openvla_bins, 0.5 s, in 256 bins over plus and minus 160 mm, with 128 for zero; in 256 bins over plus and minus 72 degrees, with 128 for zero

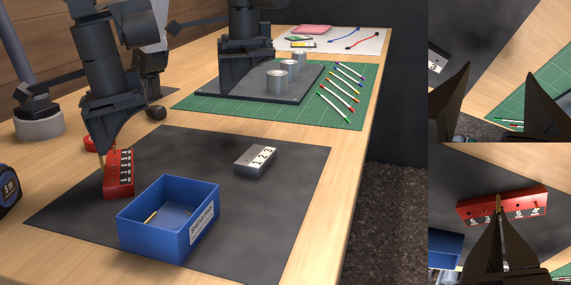R -184 9 680, 20 88 43, -18 -39 90, 6. L 17 -114 816, 6 92 40, -1 -40 92, 75. Camera 1190, -3 -91 -41

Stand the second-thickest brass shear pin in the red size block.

133 123 105 127 127 129 0 128 128 128 128 128 128 255
